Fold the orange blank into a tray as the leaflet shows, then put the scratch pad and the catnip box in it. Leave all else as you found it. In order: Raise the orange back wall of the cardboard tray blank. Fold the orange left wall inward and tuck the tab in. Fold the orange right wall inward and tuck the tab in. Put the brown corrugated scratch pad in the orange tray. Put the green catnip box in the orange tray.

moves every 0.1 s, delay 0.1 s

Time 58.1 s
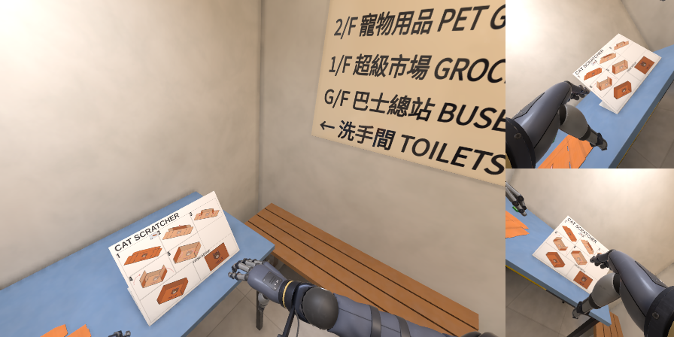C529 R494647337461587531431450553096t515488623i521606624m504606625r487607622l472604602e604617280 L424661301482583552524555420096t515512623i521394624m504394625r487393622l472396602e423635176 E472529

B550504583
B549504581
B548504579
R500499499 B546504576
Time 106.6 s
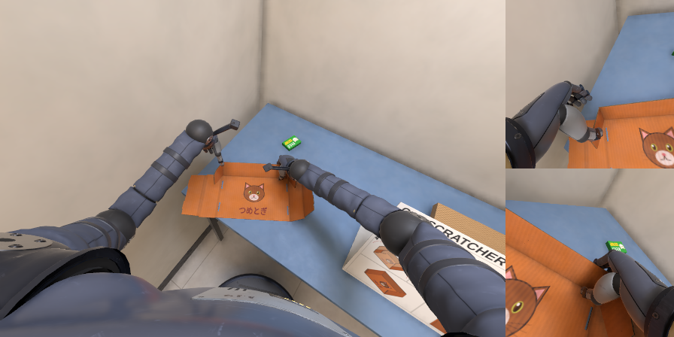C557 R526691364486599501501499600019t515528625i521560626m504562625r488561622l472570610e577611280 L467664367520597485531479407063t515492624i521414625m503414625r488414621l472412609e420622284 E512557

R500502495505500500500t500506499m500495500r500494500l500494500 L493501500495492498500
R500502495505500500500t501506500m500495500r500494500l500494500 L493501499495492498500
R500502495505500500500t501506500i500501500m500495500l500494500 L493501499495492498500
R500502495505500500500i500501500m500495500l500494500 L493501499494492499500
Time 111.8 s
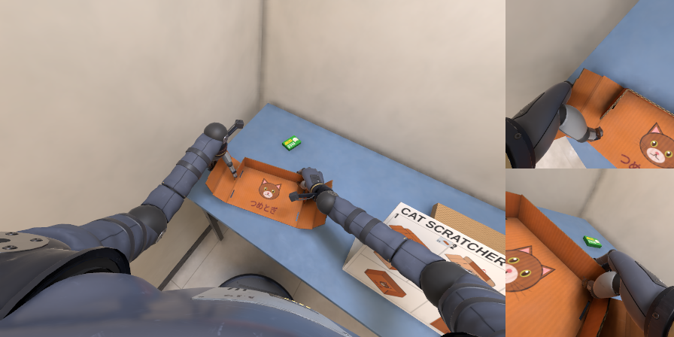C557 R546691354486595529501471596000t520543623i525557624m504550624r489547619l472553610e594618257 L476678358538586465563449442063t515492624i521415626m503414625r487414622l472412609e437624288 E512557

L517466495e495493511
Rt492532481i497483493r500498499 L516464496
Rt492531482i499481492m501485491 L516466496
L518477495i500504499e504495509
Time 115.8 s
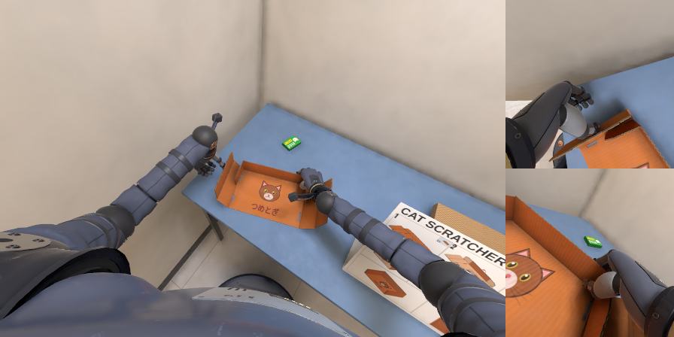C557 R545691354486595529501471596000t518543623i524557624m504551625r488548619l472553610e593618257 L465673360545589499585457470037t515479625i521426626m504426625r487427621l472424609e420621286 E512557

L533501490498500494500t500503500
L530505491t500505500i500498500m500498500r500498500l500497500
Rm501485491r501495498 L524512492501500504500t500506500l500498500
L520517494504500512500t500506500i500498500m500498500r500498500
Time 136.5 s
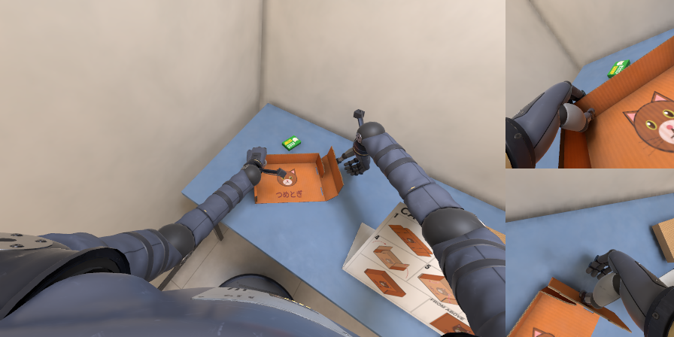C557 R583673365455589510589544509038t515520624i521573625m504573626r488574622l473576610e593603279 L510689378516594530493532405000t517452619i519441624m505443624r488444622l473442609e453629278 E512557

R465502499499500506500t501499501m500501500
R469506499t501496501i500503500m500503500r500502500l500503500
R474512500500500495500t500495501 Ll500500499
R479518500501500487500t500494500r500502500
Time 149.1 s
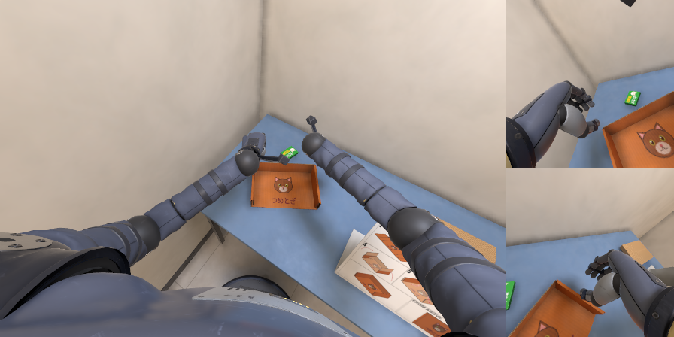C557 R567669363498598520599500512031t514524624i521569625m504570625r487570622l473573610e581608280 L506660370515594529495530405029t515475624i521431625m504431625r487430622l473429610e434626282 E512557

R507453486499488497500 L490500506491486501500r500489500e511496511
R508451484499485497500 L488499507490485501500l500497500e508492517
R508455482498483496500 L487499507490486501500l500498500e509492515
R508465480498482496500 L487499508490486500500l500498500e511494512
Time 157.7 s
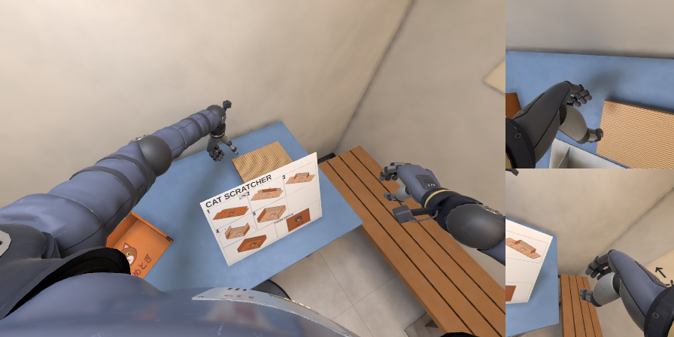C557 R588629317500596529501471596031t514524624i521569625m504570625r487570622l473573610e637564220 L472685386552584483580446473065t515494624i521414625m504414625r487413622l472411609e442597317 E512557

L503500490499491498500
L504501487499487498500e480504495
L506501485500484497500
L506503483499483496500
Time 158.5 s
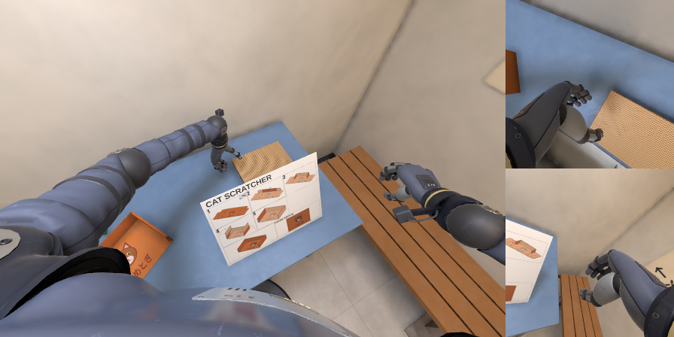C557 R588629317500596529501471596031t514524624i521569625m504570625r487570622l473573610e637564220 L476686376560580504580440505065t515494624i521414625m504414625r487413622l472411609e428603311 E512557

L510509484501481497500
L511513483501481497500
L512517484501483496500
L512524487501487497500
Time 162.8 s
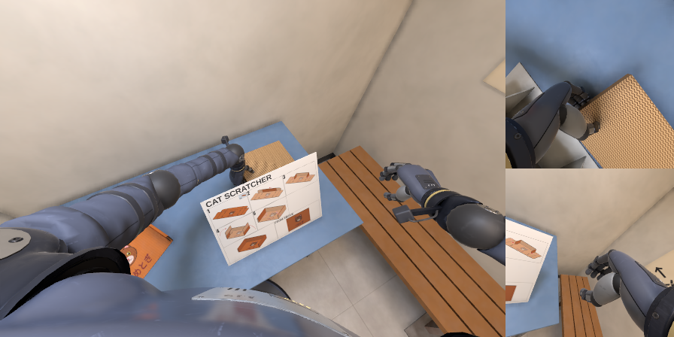C557 R588629317500596529501471596031t514524624i521569625m504570625r487570622l473573610e637564221 L493705370561572532565431533035t515479624i521428624m504430625r487426621l472428610e444613305 E512557

L498497499505500490500
L498496499505500489500t504463485r500506499l500503499
L498495499505500488500t504466487m501513496r500506499l500504499
L498494500506499486500t504464485i499522493m501517494r500507499l500504499
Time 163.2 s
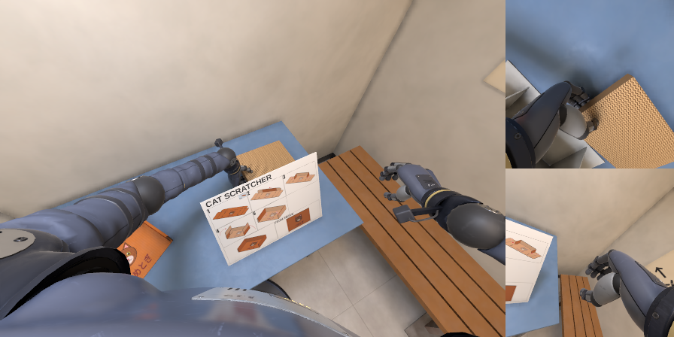C557 R588629317500596529501471596031t514524624i521569625m504570625r487570622l473573610e637564220 L493703370571560536554420527027t515472623i521431624m504431625r487428621l472430609e434615301 E512557

L499494499507499486500
L499493499507500486500i499522493m500517494r500506499l501503500
L498491500507500487500
L499490500506500488500r500504499
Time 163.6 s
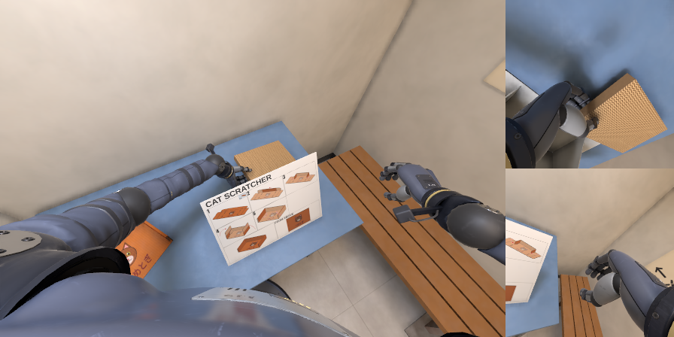C557 R588629317500596529501471596031t514524624i521569625m504570625r487570622l473573610e637564220 L493700370580543541538410520023t516471623i520433624m504433625r487432621l472434608e426618295 E512557

L499490500506500488500t502465484m501513495
L498490499506500489500
L490489494504501493500t500464484r501502500
L481487490
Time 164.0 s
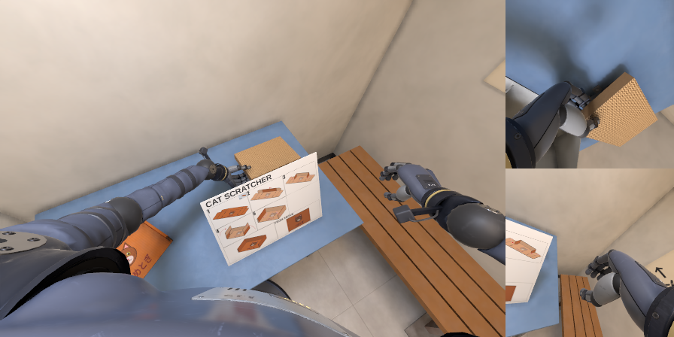C557 R588629317500596529501471596031t514524624i521569625m504570625r487570622l473573610e637564220 L492695370586524544521403511021t518471623i519433624m504435624r487435620l473436609e422620290 E512557

L473486487501502499500
L470484485
L468483484500502500500e463486487
L468483483500502500500e465484487
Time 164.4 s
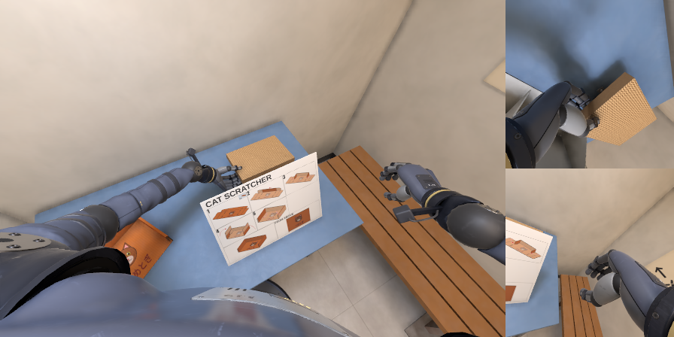C557 R588629317500596529501471596031t514524624i521569625m504570625r487570622l473573610e637564220 L482689365588520543518402508021t518471624i519433624m504435624r488436620l473436609e409617284 E512557

L469483484500502499500t499464483r500503500e467484486
L471484484500502499500
L476486487501502499500
L482490491501502499500t498464483i501520494r500504499
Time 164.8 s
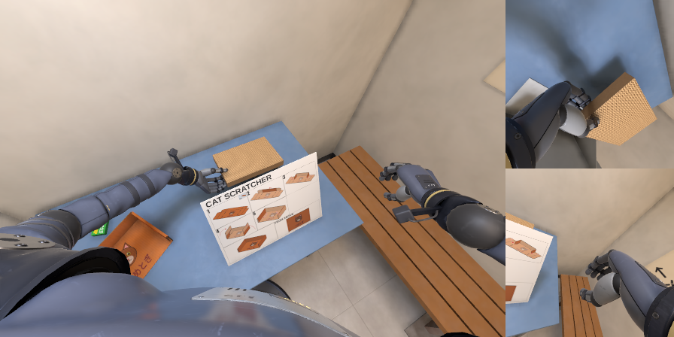C557 R588629317500596529501471596031t514524624i521569625m504570625r487570622l473573610e637564220 L470683358589520541518402509021t518471624i519433624m504435624r488436621l473436609e395610278 E512557

L491495495
hold
hold
hold
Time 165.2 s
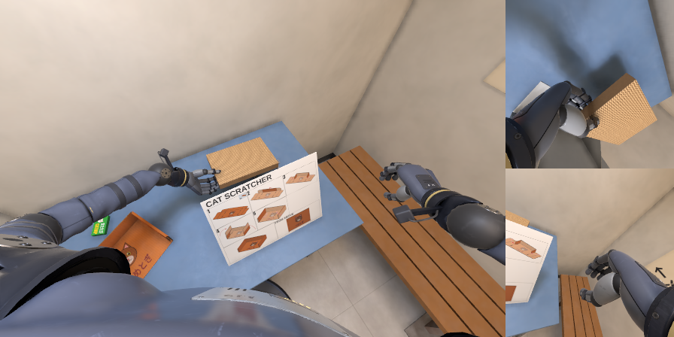C557 R588629317500596529501471596031t514524624i521569625m504570625r487570622l473573610e637564220 L464679355590519540518402508021t517471624i521434624m504435624r488436621l473436609e391608276 E512557

hold
B500500505
B500500514
B500500524
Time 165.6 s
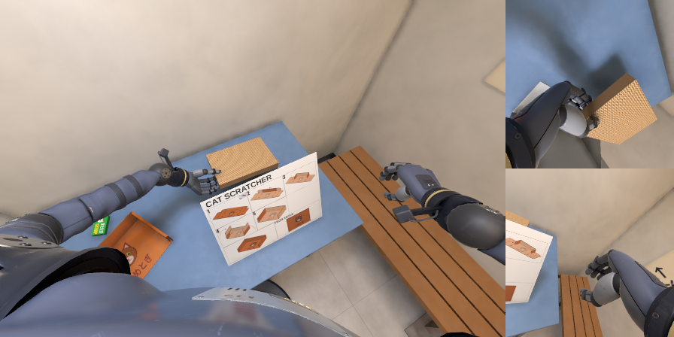C557 R588629317500596529501471596031t514524624i521569625m504570625r487570622l473573610e637564221 L464679355590519540518402508021t517471624i521434624m504435624r488436621l473436609e390608275 E512557

R499500501 L498500500t498464483m501512496r500505498 B500500533
B500500542
B500500551
B500500558
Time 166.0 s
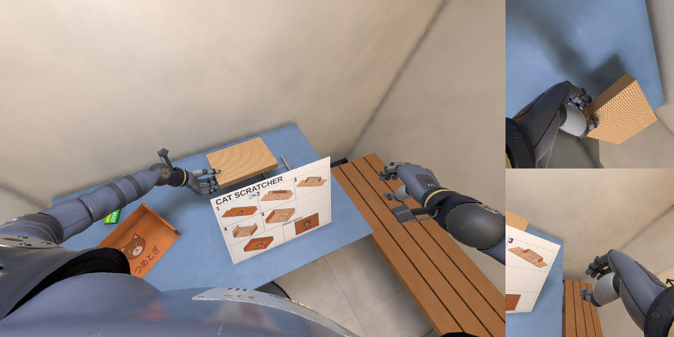C557 R588629317500596529501471596031t514524624i521569625m504570625r487570622l473573610e637564220 L463679355590520540518402508022t516471624i521434624m504435625r487436621l473436609e390608276 E512557

R499500500 B500500565
L499499499 B500500570
B500500575
R499499500 B500500578
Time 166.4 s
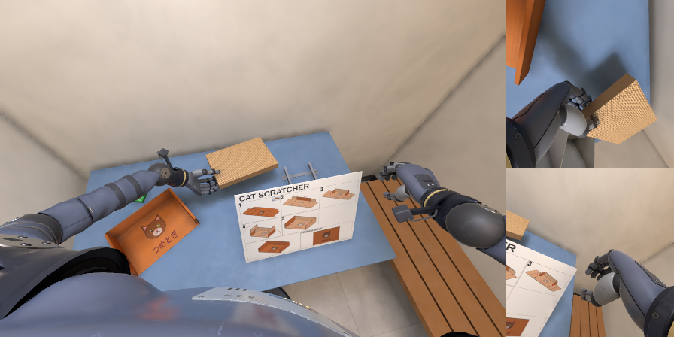C557 R588629317500596529501471596031t514524624i521569625m504570625r487570622l473573610e637564221 L463679355590520540518402508022t516471624i521434624m505435625r487436621l473436609e390607276 E512557

B500500581
Lt497464483l500501500 B500500582
B500500582
B500500580
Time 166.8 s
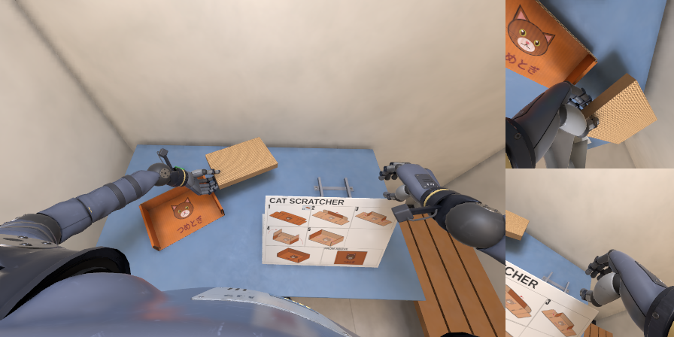C557 R588629318500596529501471596031t514524624i521569625m504570625r487570622l473573610e637564225 L463679355590519540518402508022t516471624i521434624m505435625r487436621l473436609e388607272 E512557

B500500577
B500500574
B500500570
B500500564
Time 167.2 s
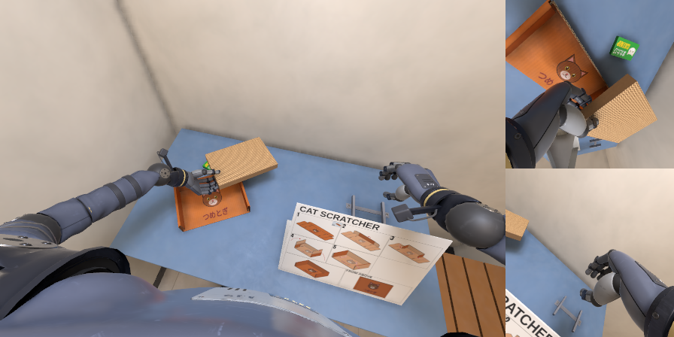C557 R588629318500596529501471596031t514524624i521569625m504570625r487570622l473573610e637564224 L463679355590519540518402508022t515471624i521434624m505435625r487435621l473436609e389607272 E512557

B500500556
L501500500 B500500548
R501500499 B500500540
B500500531
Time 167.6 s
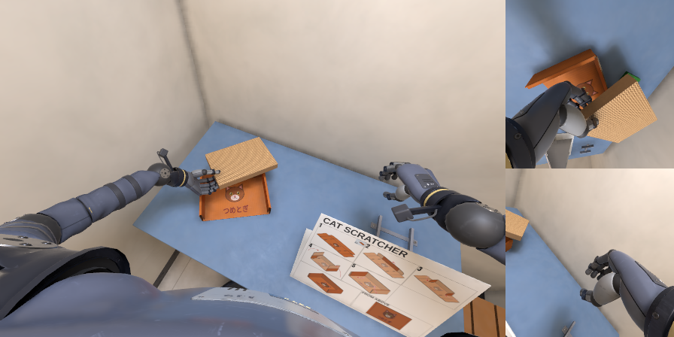C557 R588629318500596529501471596031t514524624i521569625m504570625r487570622l473573610e637564221 L463679355590519540518402508022t515471624i521434624m505435625r487435621l473436609e390608275 E512557

R501500499 L501499500 B500500522
R501500499 B500500512
R501500498 L502499500
hold
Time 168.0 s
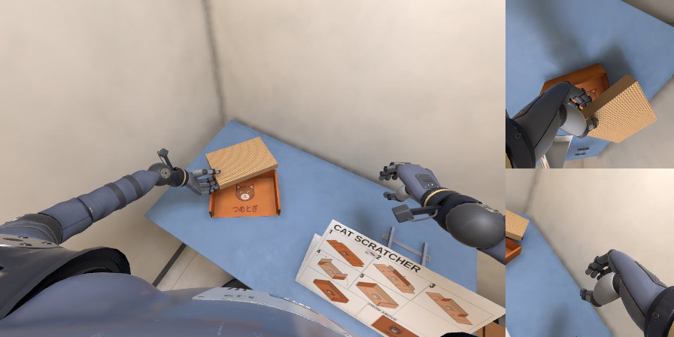C557 R588629317500596529501471596031t514524624i521569625m504570625r487570622l473573610e637564220 L464679355590519540518402508022t515471624i521434624m505435625r487435621l473436609e391608276 E512557

hold
Li499518494m500512496r501507498l501501500
hold
hold
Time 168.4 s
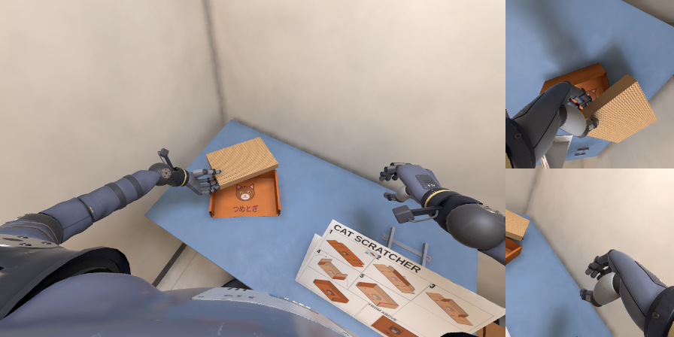C557 R588629317500596529501471596031t514524624i521569625m504570625r487570622l473573610e637564220 L464679355590519540518402508022t515471624i521434624m504435625r487436621l473436609e390608276 E512557

L499499489500503500500
L499498477500507500500
L498497466501510499500
L497497461501512499500
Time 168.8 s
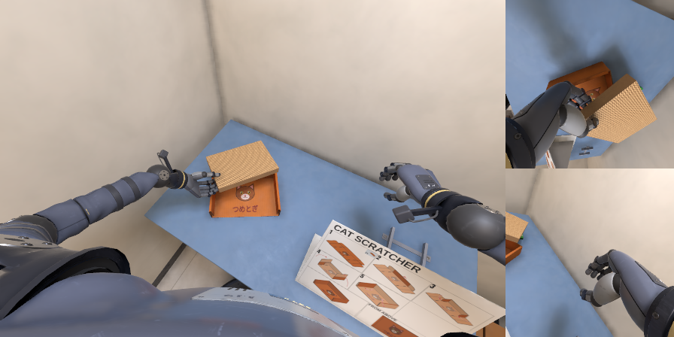C557 R588629317500596529501471596031t514524624i521569625m504570625r487570622l473573610e637564220 L464679350591520535519402507022t515471624i520434624m504435625r487436621l473436609e388606274 E512557

L497497459500513499500
L498497459500513499500
L498497458500513499500
L498497459500513500500
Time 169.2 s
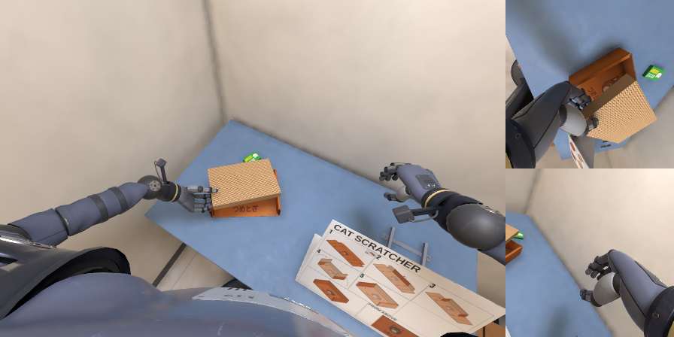C557 R588629317500596529501471596031t514524624i521569625m504570625r487570622l473573610e637564220 L463678332596519518519402504022t515471624i520434624m504435625r487436621l473436609e382602268 E512557

L498498462500512500500
L499500467500510499500
L500513483500506499500
L500527498
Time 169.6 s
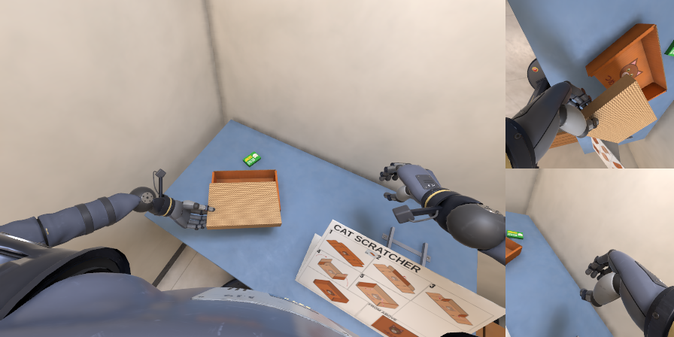C557 R588629317500596529501471596031t514524624i521569625m504570625r487570622l473573610e637564220 L462677315598519501519402500022t515471624i520434624m504435625r487436621l473436609e378598263 E512557

L500535505
L500537506500500501500
L500534504500500503500
L501529501501500505500
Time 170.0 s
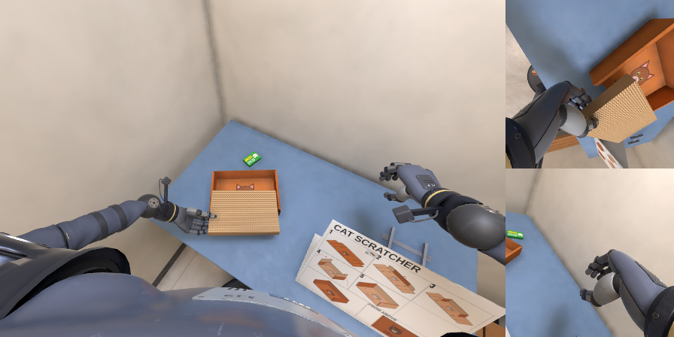C557 R588629317500596529501471596031t514524624i521569625m504570625r487570622l473573610e637564220 L462691316598520499520402500022t515471624i520434624m504435625r487436621l473436609e385607263 E512557

L500523500501500508500r501507497l499501500
L500518500500500511500
L500514500500500514500e501497515
L501511500500500516500
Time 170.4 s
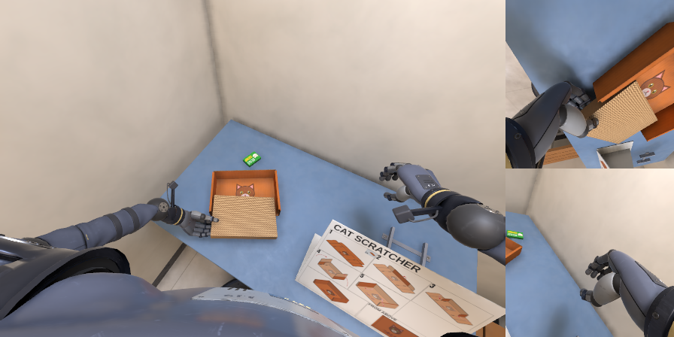C557 R588629317500596529501471596031t514524624i521569625m504570625r487570622l473573610e637564220 L462702316595531499531405500022t514471624i520434624m504435625r488435621l473436609e390611265 E512557

L500510500500500517500t501465484l500502500
L500511499500500517500
L499509498500500518500t503466485m501515493l501504499
L498508498499500518500
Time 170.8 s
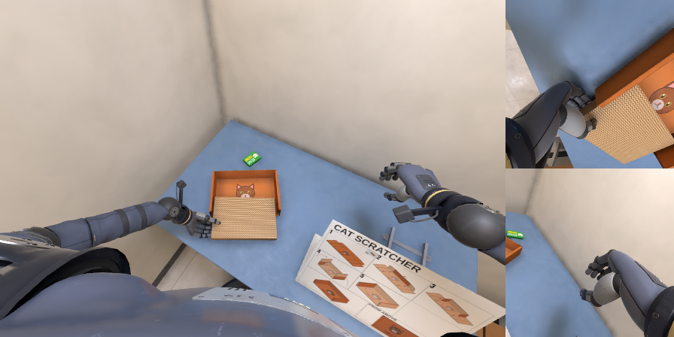C557 R588629317500596529501471596031t514524624i521569625m504570625r487570622l473573610e637564220 L462706316587550500550413499023t511471622i520433625m504434627r487431622l472435609e391610270 E512557

L497509498499500519500
L496509499499500519500t506463485m501513493l500501500
L496507499499500515500t510459483i500520492m500512493r500507498
L497504499499500510500t508467490i500516495m500509495r500506498
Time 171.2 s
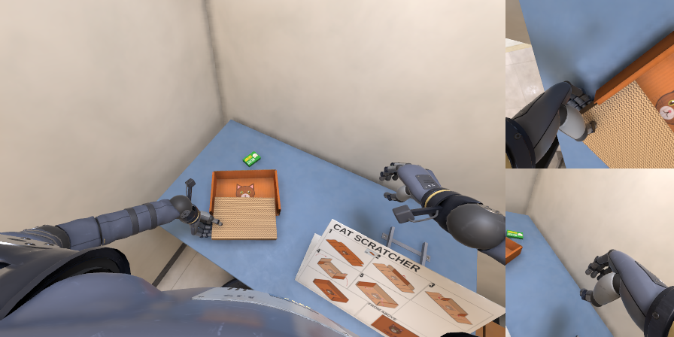C557 R588629317500596529501471596031t514524624i521569625m504570625r487570622l473573610e636564221 L463708317575566500566425499027t508476622i521433625m504435627r488431622l473436609e393613272 E512557

L499502499499500508500t503488498i500506498m500503498r500502499l500501500
L500501498499500508500t500501500i499500500m500499500r500500499l500499500
L502499498t500503500i499499499m500499499r500499499l500498500
L505497499500500506500t501500500i499500500r500501499l500498500
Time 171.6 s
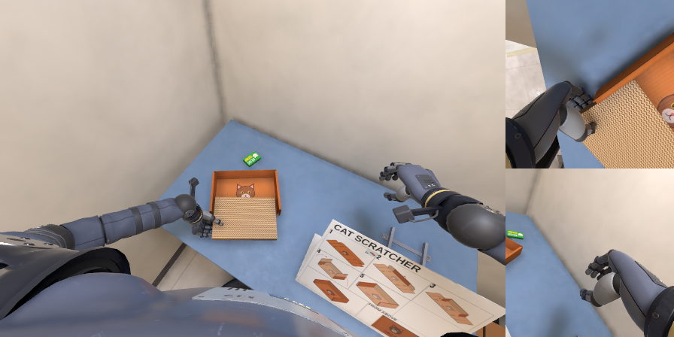C557 R588629317500596529501471596031t514524624i521569625m504570625r487570622l473573610e637564220 L463707316571570500570429500031t508478622i521431626m504432627r487428623l473435609e395613272 E512557

L505495500500500505500t501500500i500499500m500499499r500499500l500498500
L503495500t502505501i500495500m500492499r500494500l500490500
L496497500t505513501i500486499m501484498r501487500l500484500
L487498500t507515502i500484499m501484498
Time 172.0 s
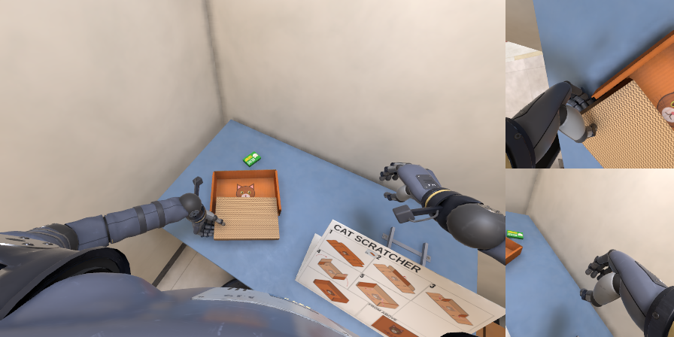C557 R588629317500596529501471596031t514524624i521569625m504570625r487570622l473573610e637564220 L464706316568574500574432500038t508481622i521428626m504428627r487426622l473431609e396614273 E512557

L483499500t505506501m500492499r500494499
L483498498t503494501i500504500m499505500r500505499l500504500
L486490491500498502500t501492500i500506500m499505500r500505500l500505500e486488497
L490481482500497504500t500493500i500506500m500505500r500505500
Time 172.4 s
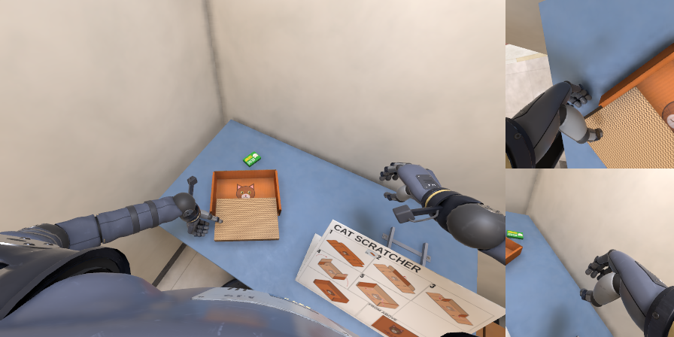C557 R588629317500596529501471596031t514524624i521569625m504570625r487570622l473573610e637564220 L458705316567574500574433500061t515491624i521414625m504416625r488417621l473419609e392611272 E512557

L496480474500499508500t500495500i500505500m500505500r500505500l499504500
L502485472501503512500t500496500i500505500r500505500l499505500
L511492476502508513500t500496500m500505500r500505500
L518497482502512512500t500496500i500504500m500505500r500505500l500505500
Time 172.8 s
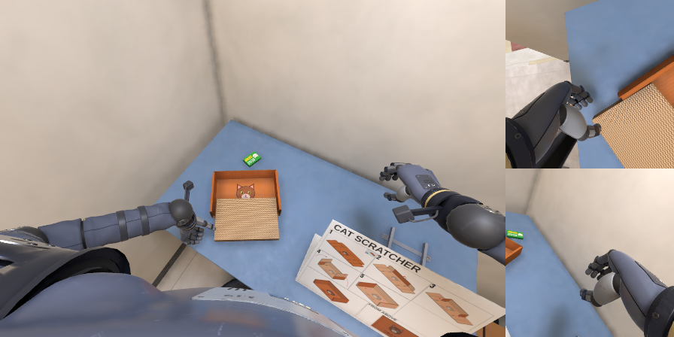C557 R588629317500596529501471596031t514524624i521569625m504570625r487570622l473573610e637564220 L456698306558582501582442500046t515483624i521423625m504423625r488424622l472425609e388608269 E512557

L522499486503515512500t500496500i500504500m500505500r500505500l500505500
L523500488504516511500t500496500i500504500m500505500r500505500l500505500
L523500489504516509500t500496500i500504500m500505500r500505500l500505500
L521500490505515509500t500496500i500504500m500505500r500505500l500505500e522513507
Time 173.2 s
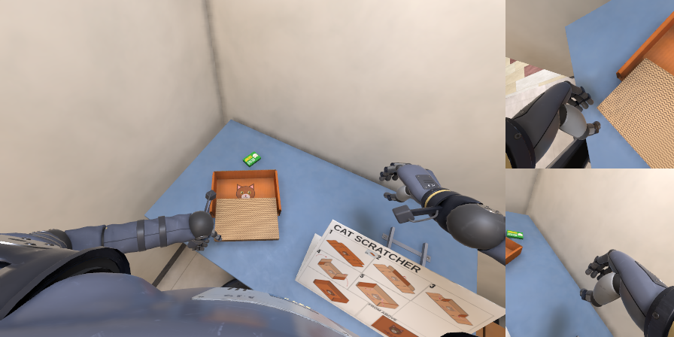C557 R588629317500596529501471596031t514524624i521569625m504570625r487570622l473573610e637564220 L464697299542591494588458480036t515479624i521427625m504429625r488430622l472431609e396615270 E512557

L521500490506515509500t500496500i500504500m500505500r500505500l500505500
L521500491506516508500t500496500i500504500m500505500r500505500l500505500
L521501491506516507500t500496500i500504500m500505500r500505500l500505500
L520501493507516507500t500495500i500504500m500505500r500505500l500505500
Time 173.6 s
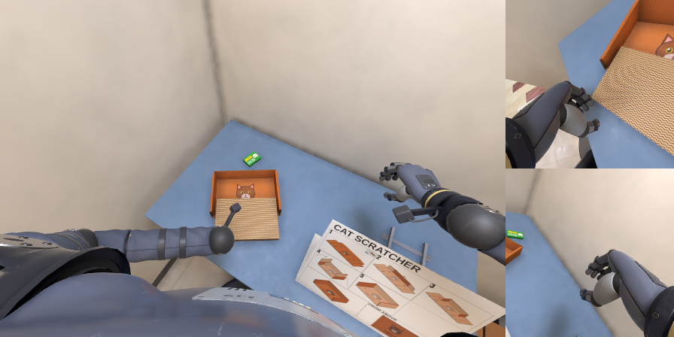C557 R588629317500596529501471596031t514524624i521569625m504570625r487570622l473573610e637564220 L472698295529596493585472456026t515474624i521432625m504435625r488436622l472437609e406621273 E512557

L518500493508516507500t500495500i500504500m500505500r500505500l500505500
L517500493508516506500t500495500i500504500m500505500r500505500l500505500
L516501495508515506500t500495500i500504500m500505500r500505500l500505500e516505505
L514502496509515505500t499495500i500504500m500505500r500505500e515504506
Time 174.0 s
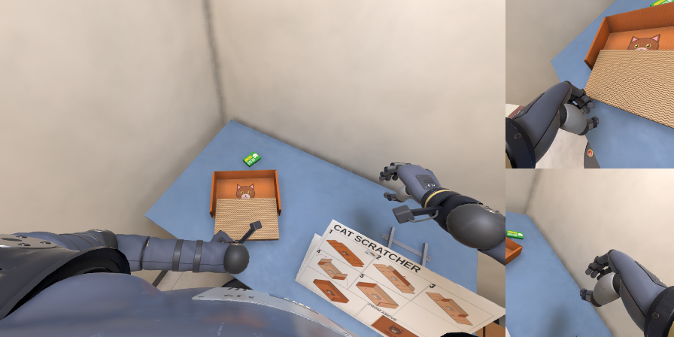C557 R588629317500596529501471596031t514524624i521569625m504570625r487570622l473573610e637564220 L479698293519598498576484437016t515469624i521437625m504441625r488442622l472443609e414624273 E512557

L513503497509515505500t499495500i500504500m500505500r500505500
L512504497509515505500t500495500i500504500m500505500
L512506497510515504500t500495500i500504500
L511508497510515503500t500495500i500504500
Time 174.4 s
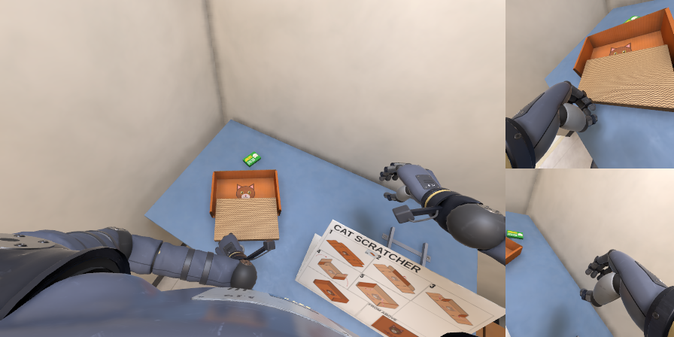C557 R588629317500596529501471596031t514524624i521569625m504570625r487570622l473573610e637564220 L486699291510599509558501418003t515463624i521442625m504447626r488448622l472447609e420626275 E512557

L510509497510516502500t500495500i500504500
L509510498511516502500i500504500e509501502
L509511499511515502500t500498499i500501500e510501503
L509512500510515501500t501488495i500506497m500504498
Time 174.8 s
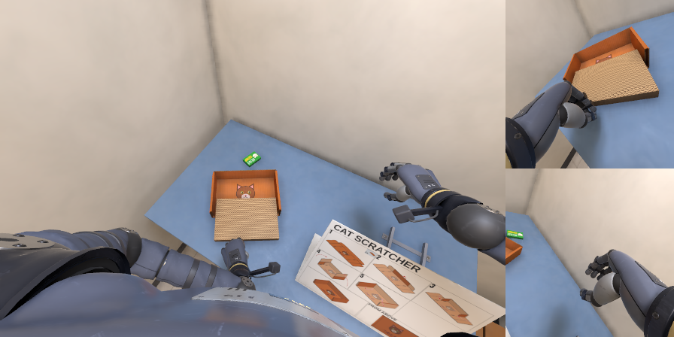C557 R588629317500596529501471596031t514524624i521569625m504570625r487570622l473573610e637564220 L490703291510597522537517409000t515458625i521446626m504449626r488449622l472447609e424627275 E512557

L507513501509515500500t502483493i500508496m500505497
L505512502509514500500t502481492i499509496m501505497
L503510502508511500500t501491497i499505499m501502499
L502507501505508499500t500499500i500501500m501500500
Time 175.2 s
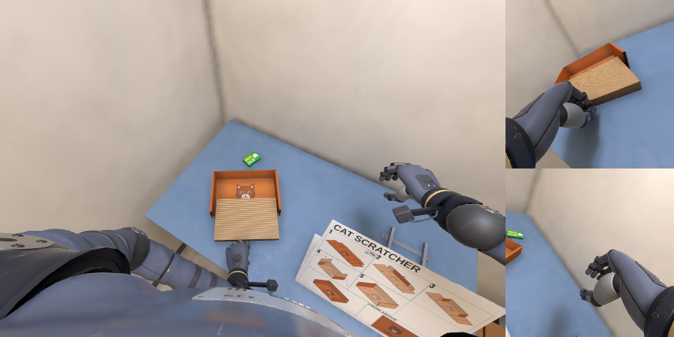C557 R588629317500596529501471596031t514524624i521569625m504570625r487570622l473573610e637564220 L493708292514593533516531406000t515454623i521446625m504451625r488449622l472447609e428628275 E512557

L502504500502504499500
L501501501501501500500m500501500
L500500500t500498499
hold
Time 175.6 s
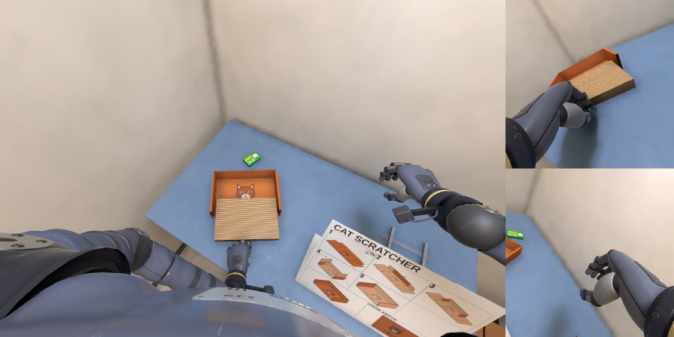C557 R588629317500596529501471596031t514524624i521569625m504570625r487570622l473573610e637564220 L495710292518591537509536407000t515456624i521446626m505450625r488449622l472447609e429628275 E512557

hold
hold
L499500500t500497499
Li499503499
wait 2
L500500511i500502499
L500500523e500495513
